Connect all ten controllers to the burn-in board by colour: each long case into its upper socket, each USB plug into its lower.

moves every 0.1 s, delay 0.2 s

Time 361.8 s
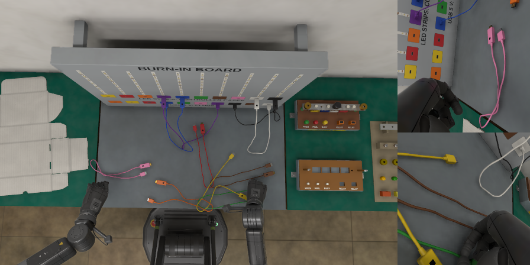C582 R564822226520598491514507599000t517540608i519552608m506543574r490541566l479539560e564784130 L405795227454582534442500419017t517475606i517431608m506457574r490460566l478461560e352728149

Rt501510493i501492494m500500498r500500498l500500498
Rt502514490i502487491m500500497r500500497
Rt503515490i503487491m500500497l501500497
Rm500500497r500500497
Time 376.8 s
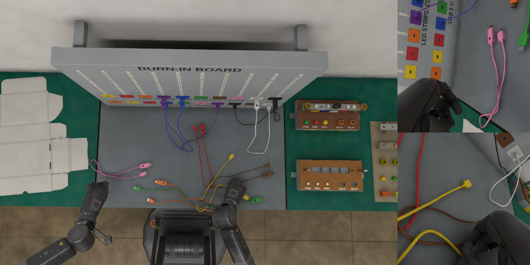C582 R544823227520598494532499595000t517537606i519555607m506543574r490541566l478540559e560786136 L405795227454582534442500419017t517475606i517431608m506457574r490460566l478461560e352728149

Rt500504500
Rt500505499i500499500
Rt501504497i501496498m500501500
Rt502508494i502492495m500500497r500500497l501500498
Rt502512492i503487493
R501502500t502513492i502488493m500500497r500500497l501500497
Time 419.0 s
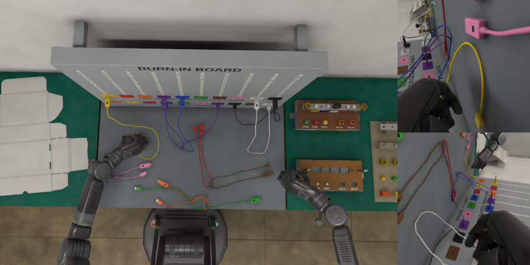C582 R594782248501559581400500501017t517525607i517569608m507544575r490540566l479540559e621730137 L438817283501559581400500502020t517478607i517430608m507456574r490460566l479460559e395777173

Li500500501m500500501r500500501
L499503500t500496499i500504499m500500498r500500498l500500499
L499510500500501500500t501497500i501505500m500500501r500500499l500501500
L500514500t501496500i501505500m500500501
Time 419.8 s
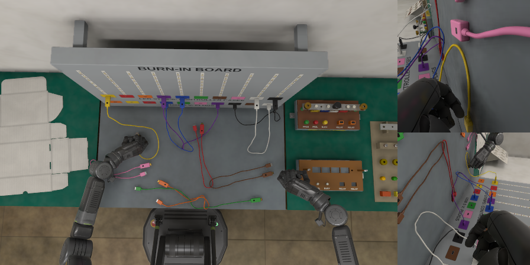C582 R594782248501559581400500501017t517525607i517569608m507544575r490540566l479540559e621730137 L438821283502559581400500503011t517473606i518437607m506457574r490460565l479461559e397777173

Lt500496500i500505500
Lt500499500i500503500
Lt501499499i501502499m500500499
Lt501496498i501505497m500500497r500500497l501500497
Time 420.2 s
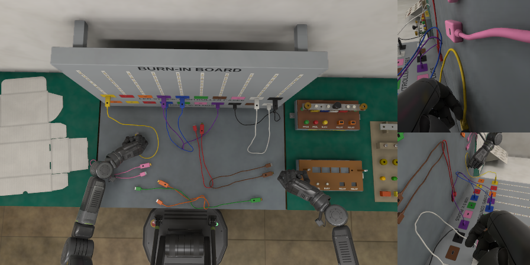C582 R594782248501559581400500501017t517525607i517569608m507544575r490540566l479540559e621730137 L438822283502559581400500503005t517469606i518441608m506457574r490460566l478461560e397778173

Lt501494497i501507496
Lm500500497r500500497
Lt501494497i502508496m500500497r500500497l501500498
Lm500500497l501500498
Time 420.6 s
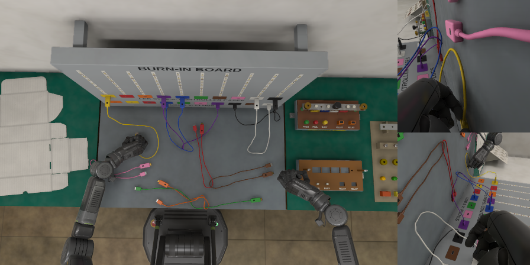C582 R594782248501559581400500501017t517525607i517569608m507544575r490540566l479540559e621730137 L438822283502559581400500503004t518468606i518441608m506457572r490460564l479461557e397778173

L498501500t501493497i502510495m500500497r500500497l500500498
L498497496t501487494i503516491m500500497r500500497l500500498
L498493492t501483491i503519488m500500497l500500498
L499486488t501485492i504517489m500500497r500499498l500499498
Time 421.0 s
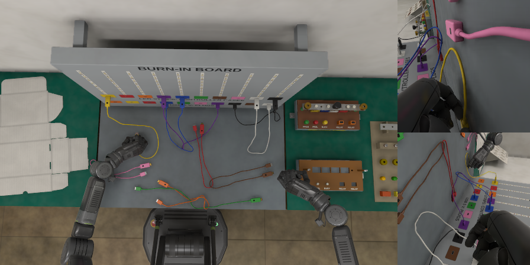C582 R594782248501559581400500501017t517525607i517569608m507544575r490540566l479540559e621730137 L438822283502559581400500503004t518467606i519441608m506456568r490460561l479461555e397778173

L500481486t501488494i503514492m500500497r500499498l500499498
L499477483t500492496i502511494l500499498e489498483
L498474485m500499498r500499498
L498471496501500499500l500499499
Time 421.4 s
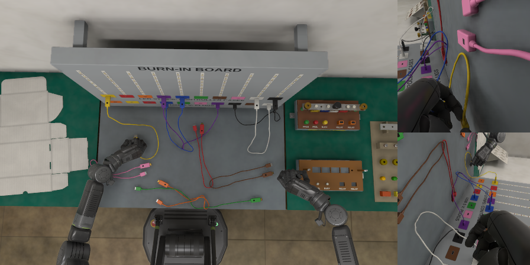C582 R594782248501559581400500501017t517525607i517569608m507544575r490540566l479540559e621730137 L438817279502559581400500503004t518467607i518441609m506456564r490459558l479460552e393777169

L497470511m500499499r499499499
L497477528502500498500
L497486541r499498500
L498494545501500498500
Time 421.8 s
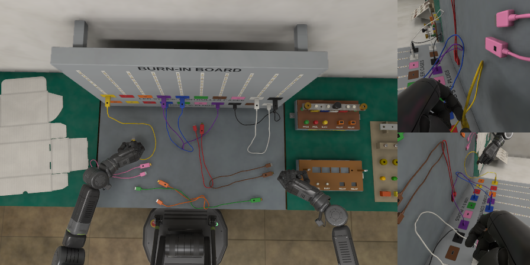C582 R594782248501559581400500501017t517525607i517569608m507544575r490540566l479540559e621730137 L438807277503558581400501503004t518467607i518441609m506455562r490459556l478459551e390775167

L498496544501500499500t500491496i502512493
L498498538501500499500t500489495i503514492
L498498534501500499500t500487494i503515491
L499500528501500499500t502485492i504516490
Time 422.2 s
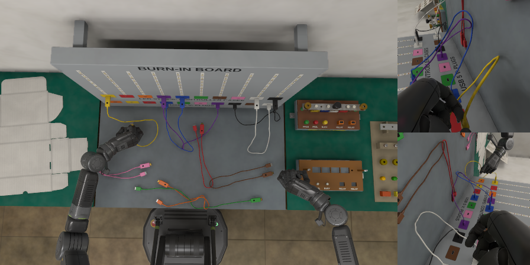C582 R594782248501559581400500501017t517525607i517569608m507544575r490540566l479540559e621730137 L437803293504557582400503503004t518467607i518441609m506455562r489457556l478459551e395773181

L498501524t501489494i502513493r500500499
L499502519t501491495i502511494
L499501516
L499501509
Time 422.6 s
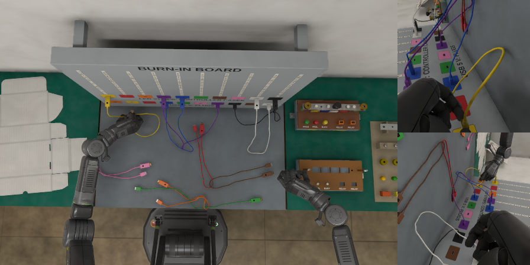C582 R594782248501559581400500501017t517525607i517569608m507544575r490540566l479540559e621730137 L437803305504556583400504503004t518467607i518441609m506455562r489457556l478459551e401770192

hold
hold
hold
hold
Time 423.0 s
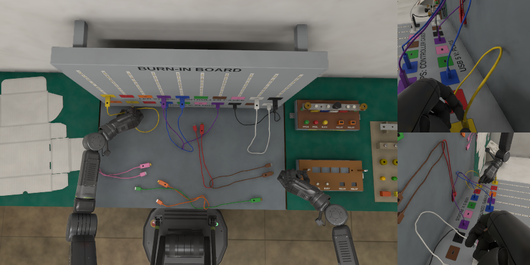C582 R594782248501559581400500501017t517525607i517569608m507544575r490540566l479540559e621730137 L436804310504556583400504503004t518467607i519441609m506455562r490457556l478459551e403768197

hold
L499499499
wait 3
L499499504501500499500
L500498507502500499500
L500498508
L499499506
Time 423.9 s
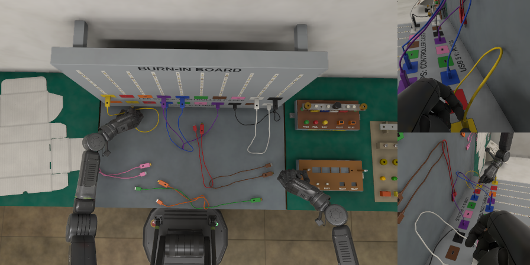C582 R594782248501559581400500501017t517525607i517569608m507544575r490540566l479540559e621730137 L436803310504555583400504503004t518467607i519441609m506455562r490457556l478459551e403768197

L498499505500500503500
L499499504499500506500
L499499503499500509500
L499499503499501509500t501489495i502513493
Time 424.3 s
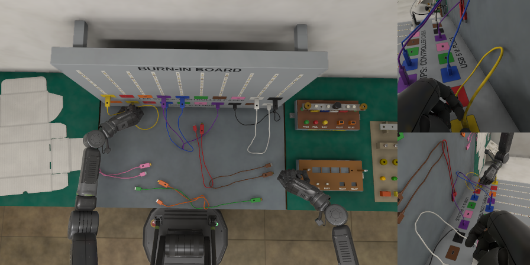C582 R594782248501559581400500501017t517525607i517569608m507544575r490540566l479540559e621730137 L437803313504554584400503503004t518467607i519441609m506455562r490457556l478459551e405767199

L499499504499501501500t501487494i502514492
L498499504499500494500t501485492i502516490
L498500504499500497500t502484491i501517489
L499500505499500504500t502482490i502519488
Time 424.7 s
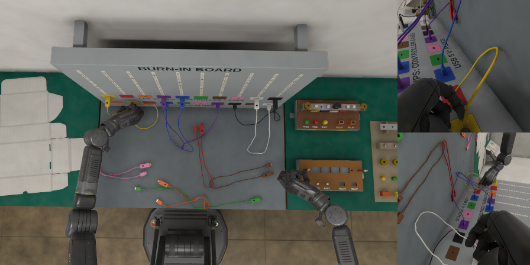C582 R594782248501559581400500501017t517525607i517569608m507544575r490540566l479540559e621730137 L437803313500556583400494504004t518467606i521441609m506455562r490457556l478459551e404765201

L499500505500500501500t502481489i504520487
L498500506500500495500
L498501506500500495500
L498500507500500501500
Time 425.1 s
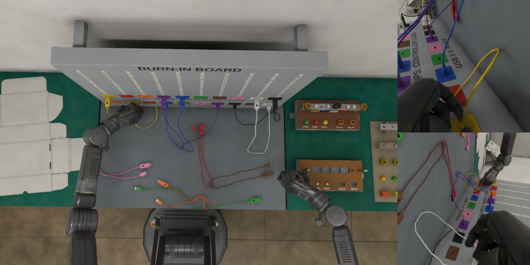C582 R594782247501559581400500501017t517525607i517569608m507544575r490540566l479540559e621730137 L437803314501557582400495504004t519467606i518441609m506455562r490457556l478459551e405764202

hold
hold
hold
L499500503
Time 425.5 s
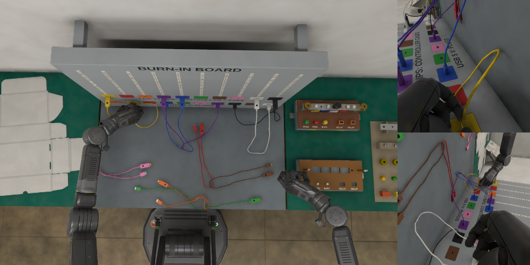C582 R594782247501558581400500501017t517525607i517569608m507544575r490540566l479540559e621730137 L437803314502557582400497505004t519467606i518441609m506455562r490457556l478459551e406764202

L499499500
L499499499
hold
hold
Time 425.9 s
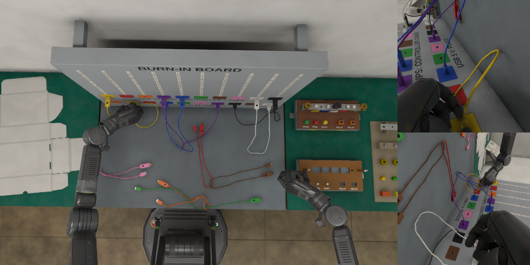C582 R594782248501559581400500501017t517525607i517569608m507544575r490540566l479540559e621730137 L437803314502557582400497504004t519467607i518441609m506455562r490457556l478459551e405764202

hold
Lt501483490i504518488m500500501r500500501l500500501
Lt500491495i502508494m500501505r500500503l501501503
Lt499501500i500497498m500499508r500502507l501502507
Lt498505500i499493499m500501509r500502508l500501504
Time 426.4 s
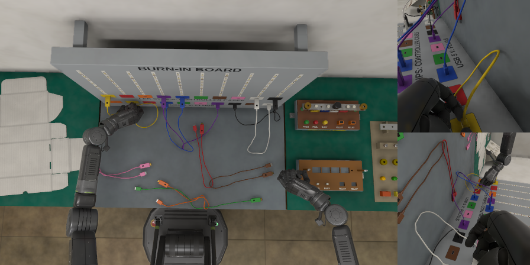C582 R594782248501559581400500501017t517525607i517569608m507544575r490540566l479540559e621730137 L437803314502557582400497504004t519467607i518441609m506455563r490457556l478459551e405765201

Li499492499m500501507l500501502
Lt499504500r500501504l500500502
Lt500501500i500499500m500500502
hold
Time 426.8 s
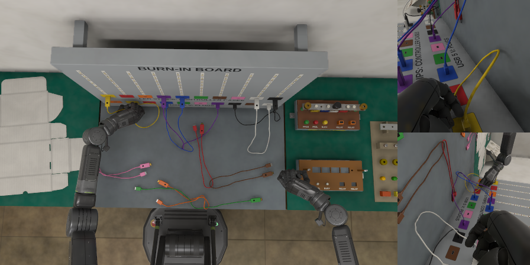C582 R594782248501559581400500501017t517525607i517569608m507544575r490540566l479540559e621730137 L437802314502557582400497504012t517472607i518434607m506457573r490459564l478460556e405765201

L499501496499499499500l501500502
L498504489498497498500
L497505487498496498500
hold
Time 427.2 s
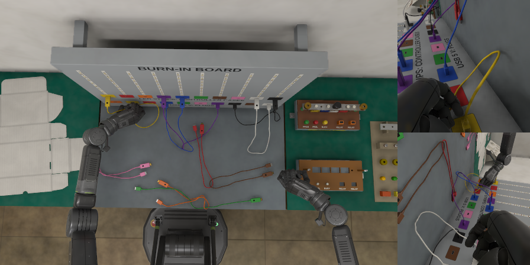C582 R594782248501559581400500501017t517525607i517569608m507544575r490540566l479540559e621730137 L437803313502557582400498504012t517472607i518434608m506457574r490460566l478461559e405765201

L499500497
hold
hold
hold
hold
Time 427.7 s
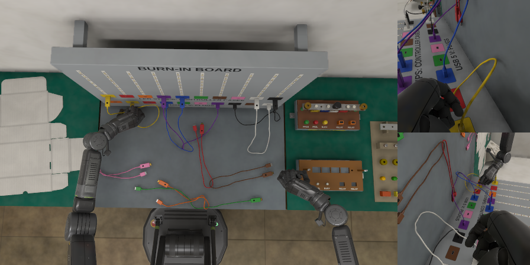C582 R594782248501559581400500501017t517525607i517569608m507544575r490540566l479540559e621730137 L436804310500558581400500501012t517472607i518434608m506457574r490460566l479461559e403767197

L499498499t500495500i500505500
L499497498
Li500505500
Li500505500
L498500501t500499500i500505500
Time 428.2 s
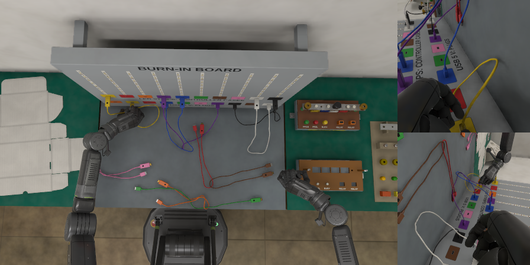C582 R594782248501559581400500501017t517525607i517569608m507544575r490540566l479540559e621730137 L436804310500558581400500501006t517468607i518438608m506457574r490460566l479461559e403767197

L498500502t500498500i500505500
L499500503t500497500i500505500
L500500504t500496500i500505500
L500499504i501505500
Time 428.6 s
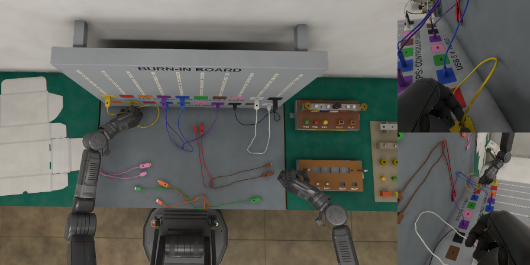C582 R594782248501559581400500501017t517525607i517569608m507544575r490540566l479540559e621730137 L436804310500558581400500501001t517466607i518444608m506457574r490460566l479461559e403767197

L499499505t500499500i501505499
L498499506t501498498i501504498r500500499
L498499508500500499500t501489494i502510493m500500497r500500497l500500498
L499498509t502482490i503515489
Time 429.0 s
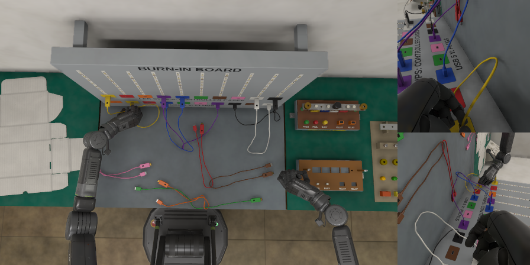C582 R594782248501559581400500501017t517525607i517569608m507544575r490540566l479540559e621730137 L436804311500559581400500501000t518465607i519448608m506457574r490460566l479461559e404766198

L498498510t502482489i504516489m500500497r500500497l501500497
L498497510t502484491i503515490m500500497r500500497
L498497511i503514492m500500497l501499498
L498497512m500500497r500500497l500500498
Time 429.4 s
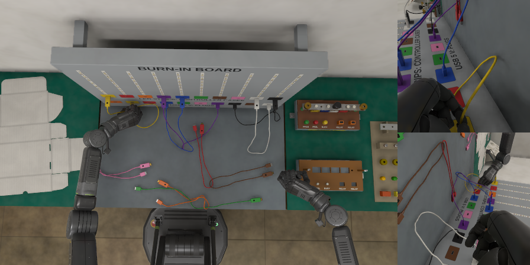C582 R593782247501559581400500501017t517525607i517569608m507544575r490540566l479540559e621730137 L436805312501559581400500501000t518461603i520450605m507456571r490460563l479460557e405766200

L498497513t501485493m500500497l500500498
Lm500500497r500499497l500500498
hold
Lm500500497r500499498l500499498
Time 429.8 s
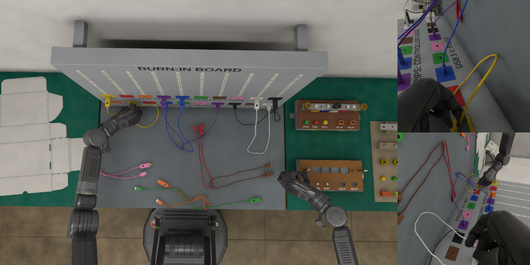C582 R594782247501558581400500501017t517525607i517569608m507544575r490540566l479540559e621730137 L436805313501559581400500502000t519461603i520450604m507456567r490460560l479460554e405765201

hold
hold
L498496505m500499499r500499499l500499499
L498496501
L498496499
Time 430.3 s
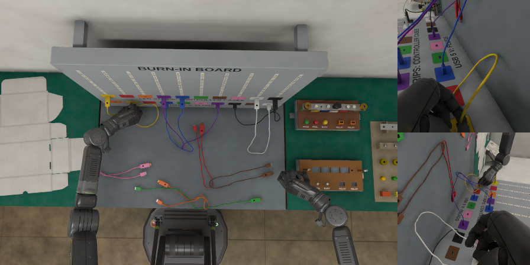C582 R594782247501558581400500501017t517525607i517569608m507544575r490540566l479540559e621730137 L436805313501559581400500501000t519461603i520450605m507456564r490459557l478459552e406765201

L498497498r500499499
hold
L498497500t502484491i503515490r499499499
hold
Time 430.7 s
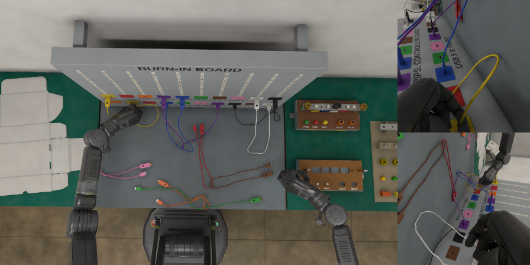C582 R594782248501559581400500501017t517525607i517569608m507544575r490540566l479540559e621730137 L436805312501559581400500501000t518462605i520449606m507455563r490458556l478458551e405766200

hold
R489502504499498500500
R479506508497495500500 Lt501490495i502508494m500500502r500501502l501501501
R472509511495492500500 Lt500503500i499493500m500501507r501502506l501501503
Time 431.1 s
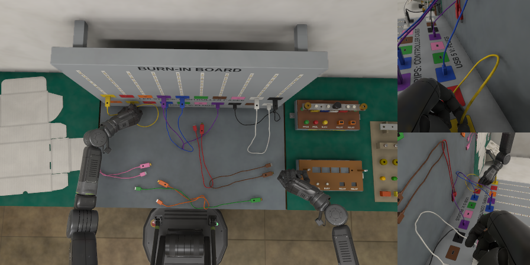C582 R593782248501559581400500501017t517525607i517569608m507544575r490540566l479540559e621730137 L436804312501559581400500501000t518461605i520449606m507455563r489457556l478458551e405766200

R470510512494490500500e499509530 Lt499512502i498484501m500501505r501503506l501503506
R466512514492488499500e491529531 L498497493t499514502i497482501m499501509r500501507l501502506
R461514516491485499500e484540536 L499495482t499513503i498484501
R457515518489484498500e481538544 L499495470498501500500t499506500i499494500r500499503l500500502
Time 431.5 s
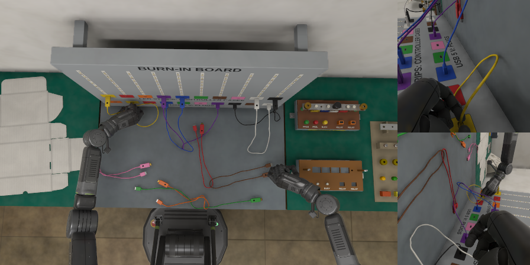C582 R583786252492564576401500490017t517525607i517569608m507544575r490540566l479540559e622730146 L436804312501558581400500501005t518467605i518439607m507456569r490460562l479461556e404766200

R454515519488484497500 L499492462495502500500t500501499i500500501r500500502l500500502
R452516520486487496500 L498490456490504500500t500499499i500503500l500500501
R451516521485490495500 L498488452485506501500
R450517522485495494500 L495485451482507501500
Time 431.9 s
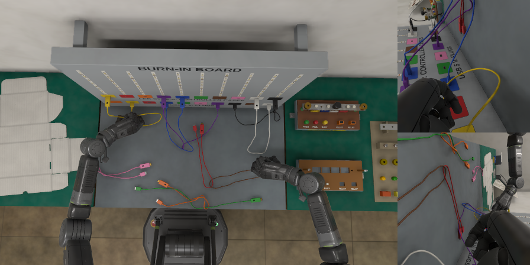C582 R565794259479575562405500469017t517525607i517569608m507544575r490540566l479540559e615745162 L436802300502562579400500502018t517476606i517429608m506457574r490460566l479461559e398769192

R449517522485500494500 L490480452481509502500
R449517521485506494500 L483472457482510502500
R451517520486511495500 L475464464486511502500
R452518519487514496500 L466459469492512501500
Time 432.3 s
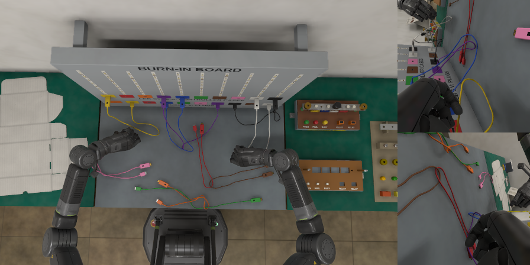C582 R546802267483588544407500464017t517525607i517569608m507544575r490540566l479540559e602753183 L434796281507578562401499512016t517475606i517431608m506457574r490460566l479461560e386766185

R454517517488516497500 L460460472500513499500
R456517515490515498500 L458469471508512497500
R458516513492514499500 L457481468514511495500
R463516510493511499500 L459494465517510494500
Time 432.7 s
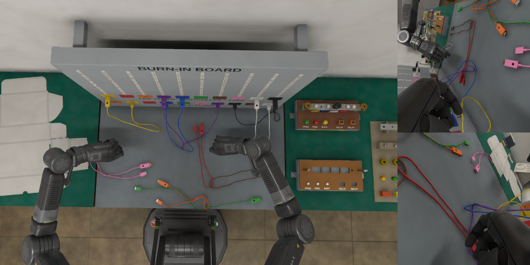C582 R528809274495595529402500482017t517525607i517569608m507544575r490540566l479540559e587757197 L421782269516582555404500528016t517475606i517431608m506457574r490460566l479461560e375757182

R469513508495509500500 L461504464517509493500
R475512506 L467509467515507493500
R480509505500503500500 L472510472512505494500
R486507503500501500500 L481507480508503496500
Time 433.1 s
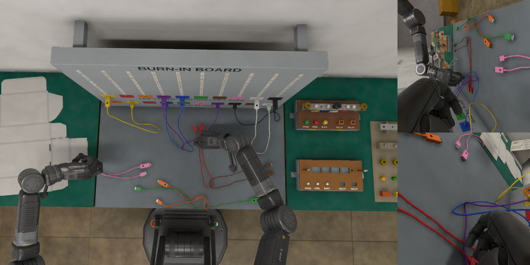C582 R514816278499598521400500496017t517525607i517569608m507544575r490540566l479540559e574759204 L406780256530567568408500540016t517475606i517431608m506457574r490460566l479461560e366755163

hold
L498500497501500500500
hold
hold
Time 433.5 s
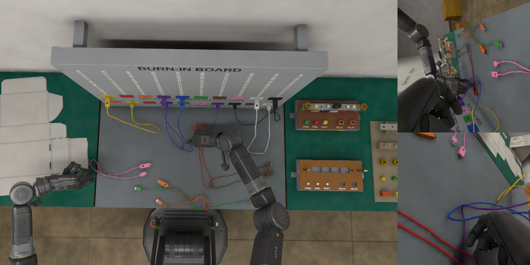C582 R509818279500598520400500498017t517525607i517569608m507544575r490540566l479540559e568760206 L399782250535558573410500543016t517475606i517431608m506457574r490460566l479461560e366756152

L501499500
hold
R502499499
R502499498
R502499498
hold
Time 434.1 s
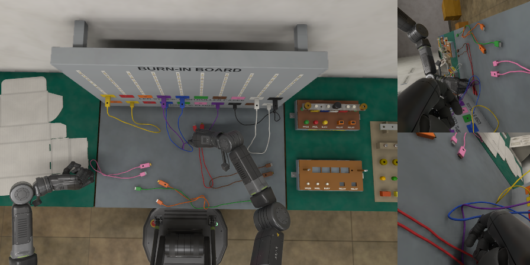C582 R509818279500598520400500498017t517525607i517569608m507544575r490540566l479540559e569760205 L399782250535559573410500543016t517475606i517431608m506457574r490460566l479461560e366756152

hold
L501499499
Rt500503500i500497500
R501501499t500505500i500495500
R501504499
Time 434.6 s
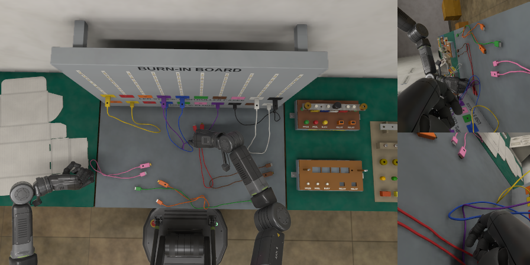C582 R509818278500598520400500498017t517525607i517569608m507544575r490540566l479540559e569760205 L399782250535559573410500543016t517475606i517431608m506457574r490460566l479461560e366756152

R501506499i500495500
R500507499i500496500
R500507499t500501500
R501508499t500502500
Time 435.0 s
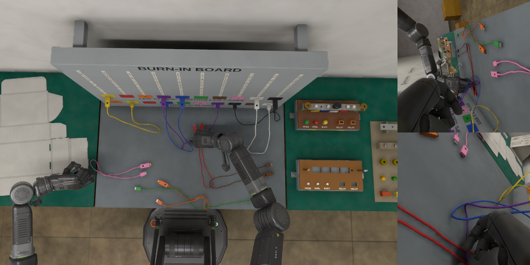C582 R509820278500598520400500498009t517530607i518564608m507544575r490540566l479540559e569761205 L399782250535559573410500543016t517475606i517431608m506457574r490460566l479461560e366756152

R501507499t500501499i500498499m500500499
R501506499t501505497i501493497m500500497r500500498l500500498
R501504499t500500499i500499500m499500500r501500500l500499500
Rt501504499i501496499m500500499r500500499l500500499
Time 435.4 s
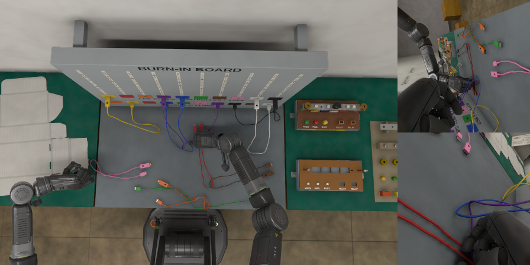C582 R509823278499598521400500498006t517531606i518561607m507544574r490540566l479540559e567762205 L399782250535559573410500543016t517475606i517431608m506457574r490460566l479461560e366756152

Rt500499502i500502502m500500502r500500501l501500501
hold
Ri499503502
R502503498t500504500i500497501
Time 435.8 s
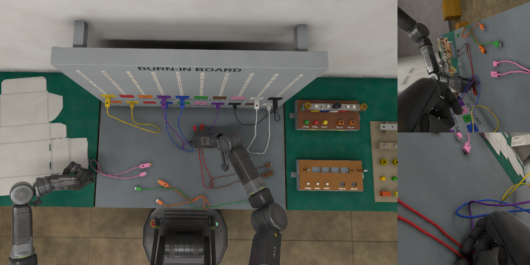C582 R509823279499598521400499498003t518534606i519560606m506544574r490540565l479539559e567762205 L399782250535559573410500543016t517475606i517431608m506457574r490460566l479461560e366756152

Rt500505500
R500504499
Ri500501501
R501504499
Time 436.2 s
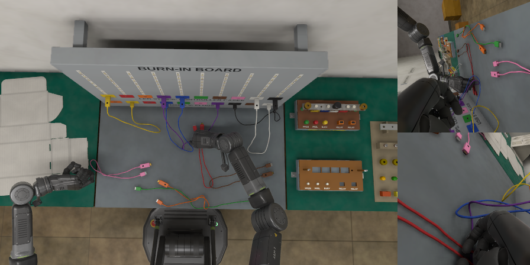C582 R508823278499598521400499498000t518537606i518559607m506544574r490540566l479539559e567762205 L399782250535559573410500543016t517475606i517431608m506457574r490460566l479461560e366756152

R501504498t500501500
Rt500502500
Rt500502500
R501501498t500503500
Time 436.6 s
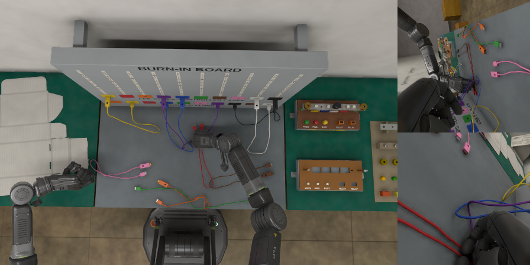C582 R508823279499598521400499498000t518538606i519558606m506544574r490540566l479539559e566762205 L399782250535559573410500543016t517475606i517431608m506457574r490460566l479461560e366756152

R501498498t500504500e504496501
R501493498
R501489498t500504500
R501488499t500503500
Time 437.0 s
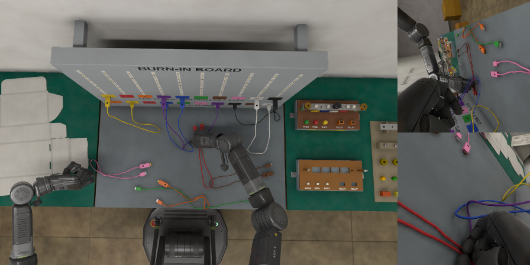C582 R508823278499598521400500498000t518542606i519559607m506544574r490540566l479539559e567761205 L399782250535559573410500543016t517475606i517431608m506457574r490460566l479461560e366756152

Rt500504500
Rt500503498i500495498m500500499r500500499
Rt501507495i501490496m500500497r500500497l500500498
Rt502510492i503487493l500500497
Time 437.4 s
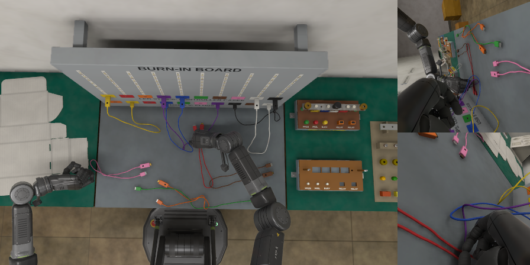C582 R508820278500598521400500498000t518546606i518560608m506544575r490540566l479539559e569760205 L399782250535559573410500543016t517475606i517431608m506457574r490460566l479461560e366756152

Rm500500498l500500498
R501492500t501507495i501491495m500500499r500500499
R501483500t500495500i497500498m500500501r500500501l500500501
R501481500501500500500t499483502i496509500m500500502r500500502l500500502
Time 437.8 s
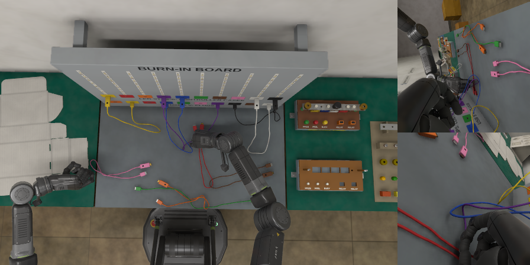C582 R508820278500598520400500498000t519547605i523556607m507544571r490540563l479539557e569760205 L399782250535559573410500543016t517475606i517431608m506457574r490460566l479461560e366756152

R501489499t499479502i497513501m500500503
Rt499484502r500500502l500500502
Rt500492501
Rt500497499
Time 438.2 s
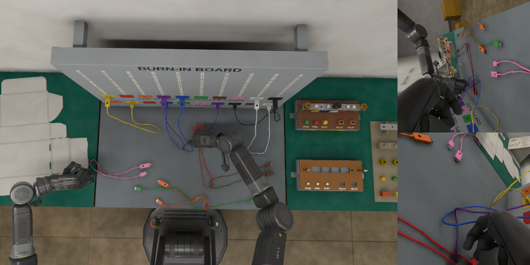C582 R508814278500598521400500498013t517527607i518568607m507544574r490540565l479539559e571759206 L399782250535559573410500543016t517475606i517431608m506457574r490460566l479461560e366756152

Rt500499500i499501501
Rt500497505i498505507
Rt501487514i498516515
Rt501474517i498528515
Rt499470511i500526508
